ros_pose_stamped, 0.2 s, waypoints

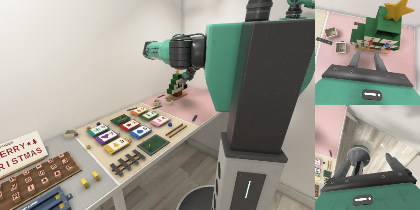R 492 -305 1244, 0 0 -100, 0 -100 0, 110. L 698 287 926, 34 48 -81, 81 -58 0, 44. Base. Camera -631 201 1366, 88 20 -43, 20 -98 -6
right_pose: {position: {x: 0.4920, y: -0.3047, z: 1.2439}, orientation: {x: -1.000, y: 0.000, z: 0.001, w: 0.001}}
right_gripper: {position: 0.1100}
left_pose: {position: {x: 0.6982, y: 0.2871, z: 0.9259}, orientation: {x: -0.845, y: -0.436, z: -0.274, w: 0.141}}
left_gripper: {position: 0.0438}
base: {forward: 0.0000, left: 0.0000, turn_left: 0.000}

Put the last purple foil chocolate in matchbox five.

right_pose: {position: {x: 0.4920, y: -0.3032, z: 1.2444}, orientation: {x: -1.000, y: 0.000, z: 0.001, w: 0.000}}
left_pose: {position: {x: 0.6589, y: 0.3257, z: 0.9273}, orientation: {x: -0.854, y: -0.431, z: -0.260, w: 0.132}}
base: {forward: 0.0001, left: 0.0000, turn_left: -0.001}
